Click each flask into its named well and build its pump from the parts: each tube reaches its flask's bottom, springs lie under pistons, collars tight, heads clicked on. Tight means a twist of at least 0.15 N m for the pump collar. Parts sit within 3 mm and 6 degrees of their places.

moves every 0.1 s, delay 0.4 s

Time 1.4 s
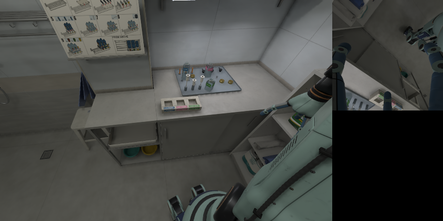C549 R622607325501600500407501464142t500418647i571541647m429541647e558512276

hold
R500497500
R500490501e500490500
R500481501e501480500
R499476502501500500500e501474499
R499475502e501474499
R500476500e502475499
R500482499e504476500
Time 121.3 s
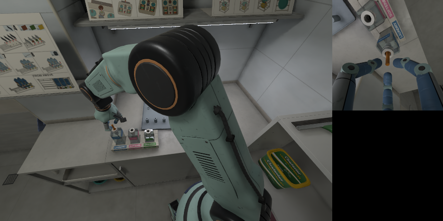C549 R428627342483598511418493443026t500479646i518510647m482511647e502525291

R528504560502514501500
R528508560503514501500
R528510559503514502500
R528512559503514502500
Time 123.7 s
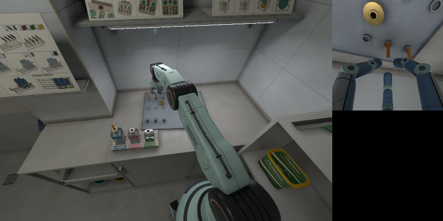C549 R477662442489594533403483515026t500479646i518511647m482511647e513585342

R500517500
R500510500
hold
hold
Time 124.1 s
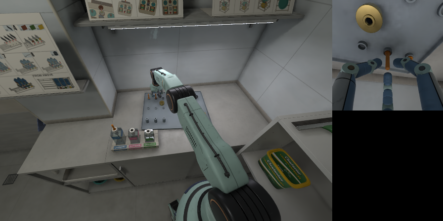C549 R477672442489594532403483515026t500479646i518511647m482511647e512592343

Rt500505500i495497500m504497500
hold
Rt500505500i495497500m504497500
Rt500505500i495497500m505497500
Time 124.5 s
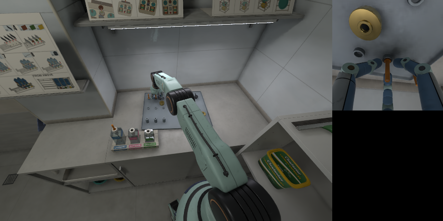C549 R477676442489594532403483515026t500479646i518511647m482511647e512594343

Rt500505500i495497500m505497500
Rt500505500i495497500m505497500
Rt500505500i495497499m505497499
Rt500501500i497498499m502499499
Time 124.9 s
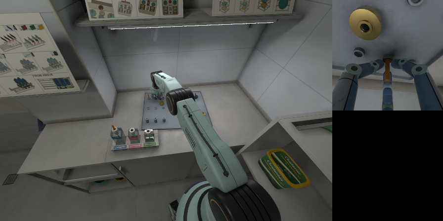C549 R477676442489594532403483515015t500484646i513508647m486508647e512594343

Rt500504497i493496495m506497496
Rt500507496i489494493m510494494
Rt500509495i488493492m511494493
hold
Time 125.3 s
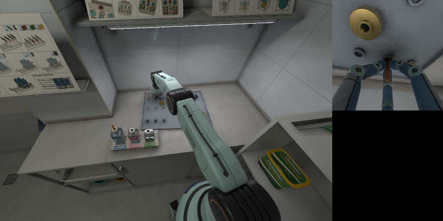C549 R477675442489594532403483515006t500489647i509506648m490506647e512594343

Ri489493494
hold
Rm510495495
R500498501
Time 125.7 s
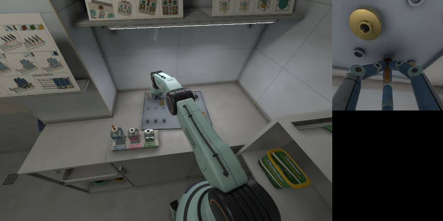C549 R477676442489594532403483515004t500489646i508505646m491505646e512594343

R500489501
R500477499
R499462496500499500500
R498451491499497500500
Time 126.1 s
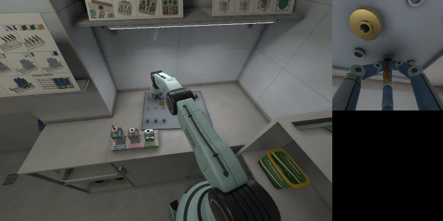C549 R477675442489594532403483515004t500489646i509505647m491505646e512594343

R495445483498494499500
R493443473498491498500
R491448463498490498500
R488453454498490498500
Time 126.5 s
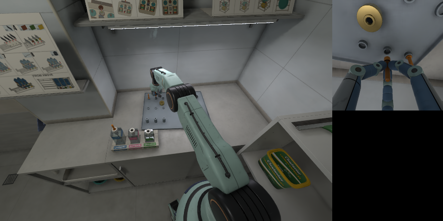C549 R477663441488594532402483514004t500489646i509505647m491505646e513580341

R486462447497490498500
R485469443497489499500
R484476440497489499500
R483482438497490498500
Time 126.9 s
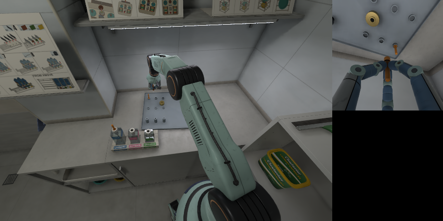C549 R472637425486595529401486500004t500489646i509505647m491505646e513554330

R483489437498490498500i489492493m509494495
R483493436498489499500
R483497436497489499500
R483501436497490499500
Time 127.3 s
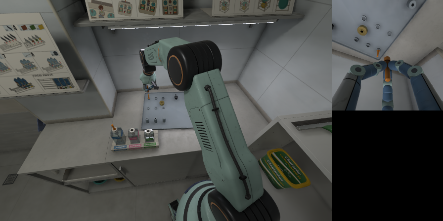C549 R466627403484596524402487487004t500489646i509505647m491505646e513534313

R483507436498490500500
R484512438498490500500
R486516444498492499500
R488519454498495499500
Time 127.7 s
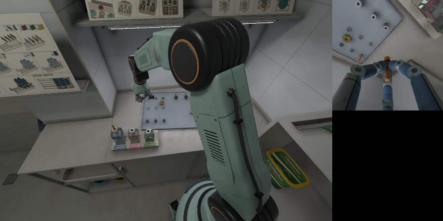C549 R459624375482596520405488472004t500489646i509505647m491505646e514523298

R491520469499497500500
R495518484
R498511494
hold
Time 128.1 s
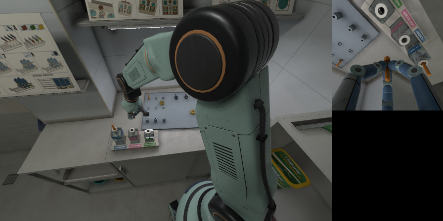C549 R451631347481597516409488460004t500489646i509505647m491505646e514518289

R500500500
hold
R500500500499500500500
R500502500
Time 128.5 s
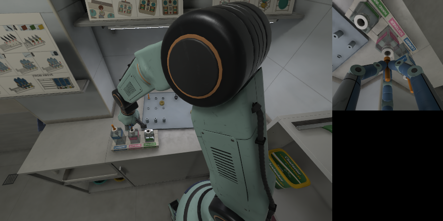C549 R450636342480597515410488459004t500489646i509505647m491505646e512519289

R500505500499500500500
R500506500499500500500
R499506500499500500500
R500506500499500500500
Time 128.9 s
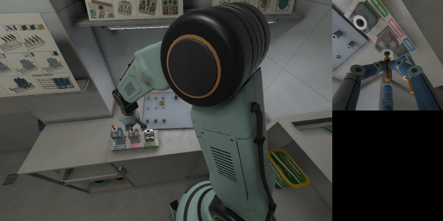C549 R450637342480597514410488459004t500489646i509505647m491505646e512519289

R500505500499500500500
R500505500
R500506500
R500506500
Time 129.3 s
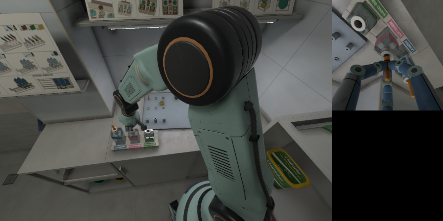C549 R450639342480597513410487459004t500489646i509505647m491505646e510521291

R500506500
R500505500m508494495
R500505500
R500504500
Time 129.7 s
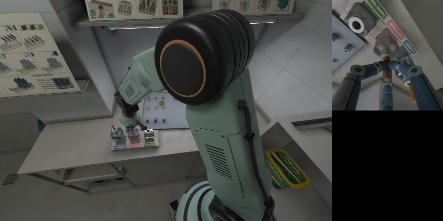C549 R450642343480597512410487459004t500489646i509505647m491505646e509522292

hold
R500501500
hold
hold
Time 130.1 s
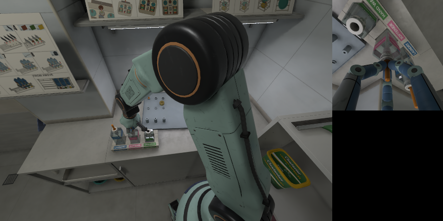C549 R450644342480597512410487459004t500489646i509505647m491504646e508522293

Rt500505497i494495496m504497497
Rt500501500i499500500m501500500
Rt500498500i502501500m498501500
Rt500496500i503502500m497502500
Rt500495500i506503500m495503500
Rt500496500i505503499
Rt500498500
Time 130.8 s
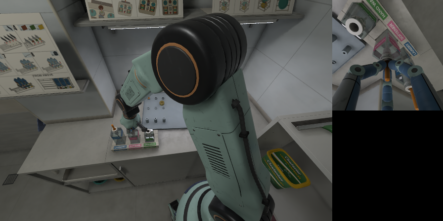C549 R450644343480597512410487459008t500487647i510506647m490505647e508523293

Ri501501500
hold
hold
R500489500t500496500i503502500m497502500
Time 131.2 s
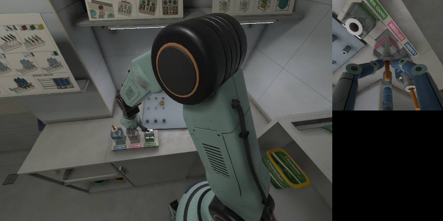C549 R450644342480597512410487459018t500483647i515508646m486508647e508523293

R500479500
R500476501m497502500
R499478504
R496482516500499499500
R493487530502497498500
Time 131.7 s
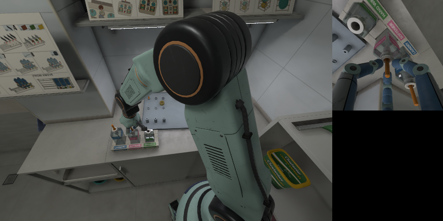C549 R450639343480597513410487459023t500480647i517510647m483509647e510521291

R490493545505493496500
R487497557508489494500
R487501564510487493500
R488504565510486492500
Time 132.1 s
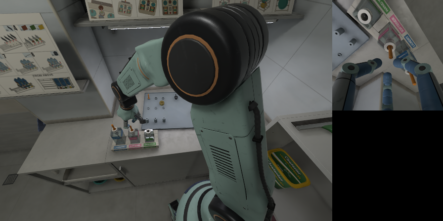C549 R448631350481597513410488457026t500479646i518511647m482510647e511521292

R490507566511485492500
R492509567511485492500
R495512567511486491500
R499515567510486490500
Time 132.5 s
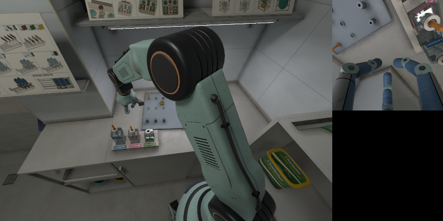C549 R443631380489597523421506439026t500479646i518511647m482510647e503532304

R504518564510486490500
R512522561510486490500
R522527554510486489500
R530532546509487489500
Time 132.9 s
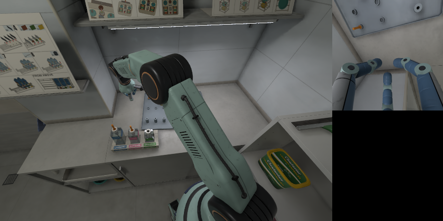C549 R442636406496594533436523427026t500479646i518511647m482510647e496552319

R533535535507490491500
R531536524506493494500
R522531515504495496500
R512523507
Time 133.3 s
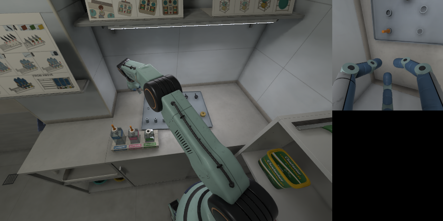C549 R453649431504589546460543419026t500479647i518511647m482510647e495573330

R504512503
hold
hold
hold
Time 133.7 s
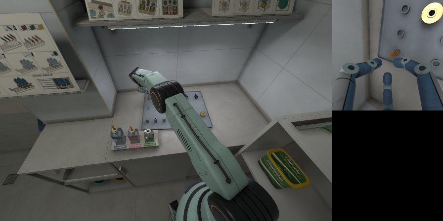C549 R461660437506587549467548419026t500479646i518511647m482510647e499579334

R500507506
R501515511
R502520510
R501519506
R501519503
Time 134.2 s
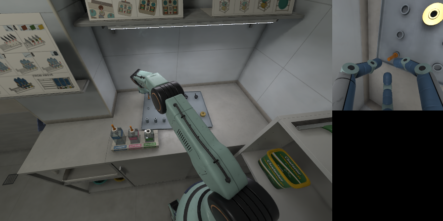C549 R461661437505587550467548419026t500479647i518511647m482510647e499582335

R500519501
R500517500
R500514500
R500509500
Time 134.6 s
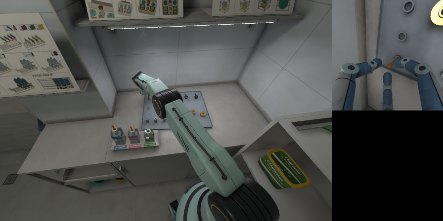C549 R462670441506587549467548419026t500479647i518511647m482510647e499593337

hold
hold
Rt500505500i495497500m505498500
hold
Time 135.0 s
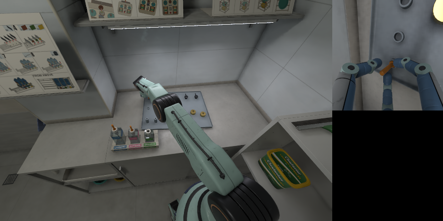C549 R462676441506587549467548419026t500479646i518511647m482510647e499598337

Rt500505500i495497500m505497500
Rt500505500i495497500m505497500
Rt500505500i495497500m505497500
Rt500505500i495497500m505497500
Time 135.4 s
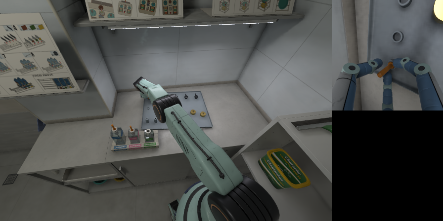C549 R462676441506587550467548419018t500483647i514508647m485509647e499598337

Rt500505500i495497500m505497500
Rt500502499i496498498m503498498
Rt500505497i492495495m508495495
Rt500508495i488493492m512493492
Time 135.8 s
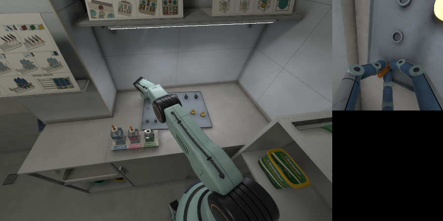C549 R462676441506587550467548419008t500488647i511506648m489506647e499598337

Rt500505497i492495495m509495495
Ri492496495
hold
Rm508496495
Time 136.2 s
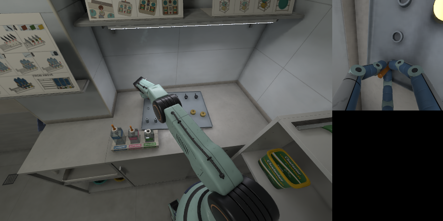C549 R462676441506587549467548419005t500489646i509505647m490505647e499598337

hold
R500498500
R500489500
R498477499
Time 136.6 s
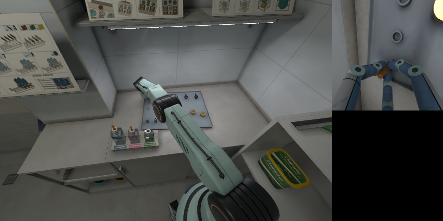C549 R462676441506587549467548419006t500489646i509505646m490505647e499598337

R492466493
R486459485499500500500
R484458473498499500500i492498496
R485462461497499500500
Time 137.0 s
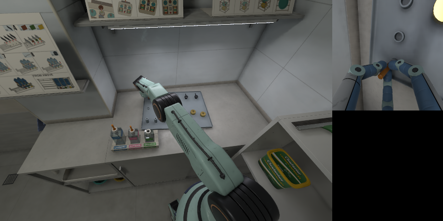C549 R462671441505587550467548419005t500489646i509504646m490505646e499593336

R492467450497499500500t500506497i490497495m510495495
R499473442497499500500t500507497i489496494m511494494
R505477437496499500500
R510482435495499499500m512494494
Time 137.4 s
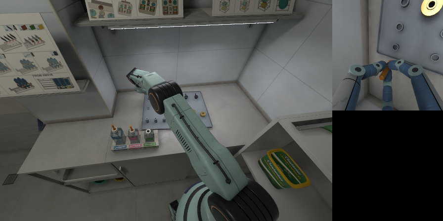C549 R454652427504588548468547418005t500489646i509505646m490505646e497571330

R513486436496499499500i489496494
R515489435496499500500m512494493
R516491436496499500500
R517493436496499499500
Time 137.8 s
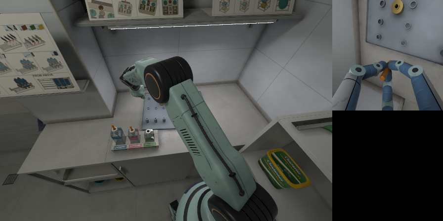C549 R456644403503589545469544416005t500490646i509505646m490505646e500544315

R519496435496499499500
R519498436496498500500
R518502442496499500500
R516506451
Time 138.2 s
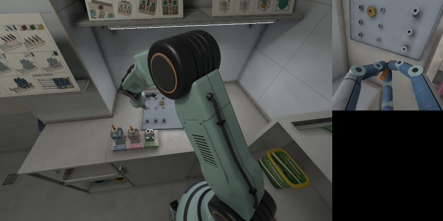C549 R463639375502591541471540413005t500490646i509505646m491505646e507527300

R510510466498500499500
R506511480
R502508491t500505497i490497495m510496494
Rt500503498i491498496m508497496
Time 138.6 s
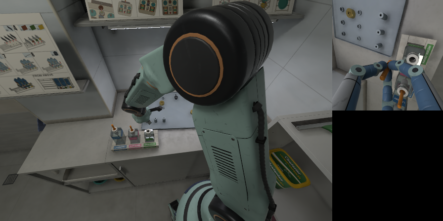C549 R470640350501592538472537411005t500490646i509505646m491505646e513518287

R500501500499500500500m509496495
hold
hold
hold
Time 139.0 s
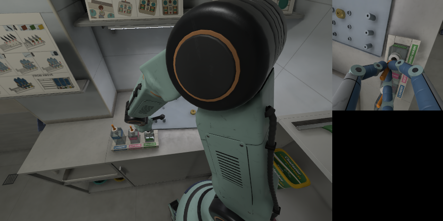C549 R471643344501593537472536411005t500490646i509505646m490506646e513517286

R501502500499500501500
R501505501497500502500
R501506501497500503500
R501505501497500503500
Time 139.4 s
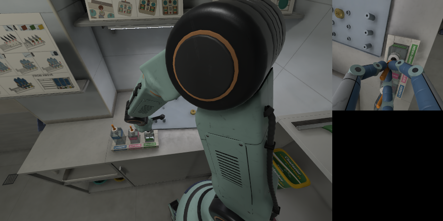C549 R472643344501593536472535411005t500490646i509505646m490506646e513518286

R501505500497500502500
R500505500
R500506500500500501500
R500506500500500501500
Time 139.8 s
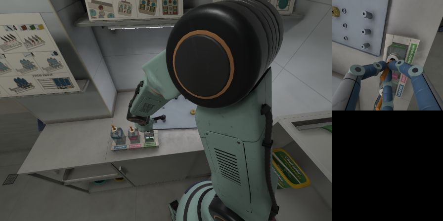C549 R472645344498594533471531409005t500490646i509505646m490506646e514518288

R501506500
R501506500
R500505500
R499503500
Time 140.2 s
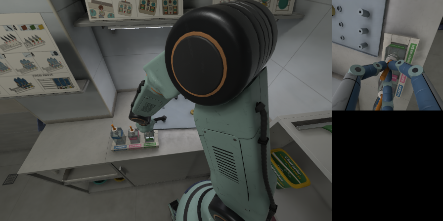C549 R472648344496595531471529409005t500490646i509505646m490506646e513519289

R500502500
hold
R500500500
Rt500503499i492498497m509496496
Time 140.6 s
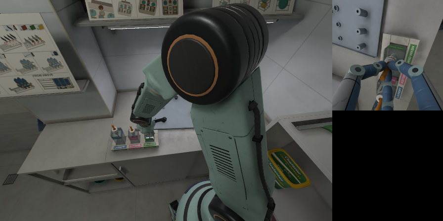C549 R472650344496595531471529409005t500490646i509505646m490506646e512520290

Rt500501499i496499498m504498498
Rt500499500i501500500m499500500
Rt500498500i502501500m498501500
Rt500496500i504502500m496502500
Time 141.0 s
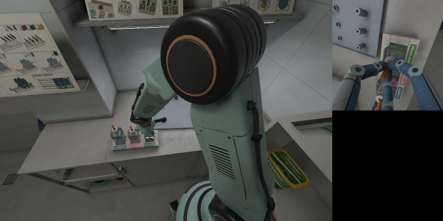C549 R472650344496595531471529409005t500489646i509505647m490506647e512520290

hold
Ri503502500m498502500
Rt500498501m499501500
hold
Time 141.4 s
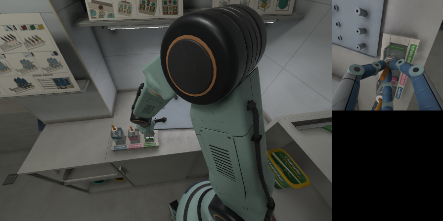C549 R472650344496595531471529409012t500486646i512506647m487507647e512520290

Ri501501500
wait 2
R500490500t500492500i507504500m493504500
R500480500t500481500i516510500m483510500
R501475500i515509500
R503474501
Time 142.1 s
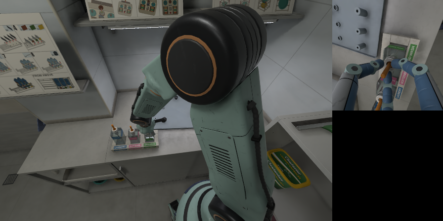C549 R472650344497595531471529409018t500483647i515509647m486508647e512520290

R510477506499503501500
R519481512498506502500
R532488519497513503500
R544495525496521505500
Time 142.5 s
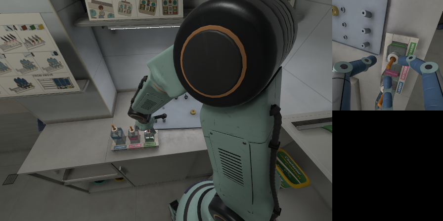C549 R473638345496595532470529409054t500465647i530518647m470517647e517516285

R551502529494528507500
R553507531493533508500
R554511532494535507500
R553514532494534506500
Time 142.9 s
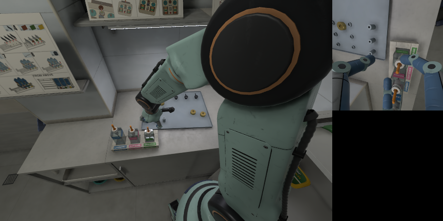C549 R489634354497596527447521418055t500465647i531518647m469518647e525513284

R553516531494534505500
R554518531494535504500
R553520531494535504500
R553522531494535503500
